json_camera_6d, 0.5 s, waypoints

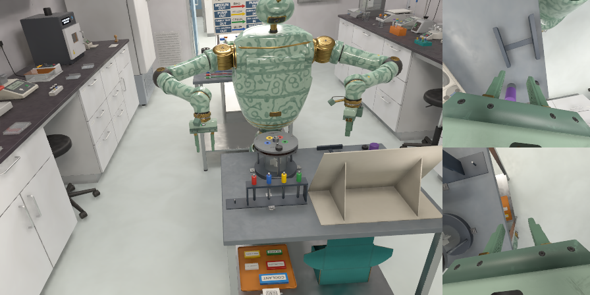R -65 4 1381, 8 95 30, -100 8 0, 50. L 559 -73 1467, 7 87 49, 46 -46 76, 46. Base. Camera 821, -7 -87 -49
{"right": {"position": [-0.065, 0.004, 1.381], "rotation": [0.026, 0.302, -0.953, -0.997, 0.081, -0.001], "gripper": 0.050}, "left": {"position": [0.559, -0.073, 1.467], "rotation": [-0.883, -0.173, 0.437, 0.465, -0.461, 0.756], "gripper": 0.046}, "base": [0.000, 0.000, 0.000]}

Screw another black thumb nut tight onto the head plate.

{"right": {"position": [-0.065, 0.004, 1.381], "rotation": [0.026, 0.302, -0.953, -0.997, 0.080, -0.001], "gripper": 0.050}, "left": {"position": [0.658, -0.064, 1.525], "rotation": [-0.984, 0.142, -0.103, -0.160, -0.481, 0.862], "gripper": 0.046}, "base": [0.000, 0.000, 0.000]}
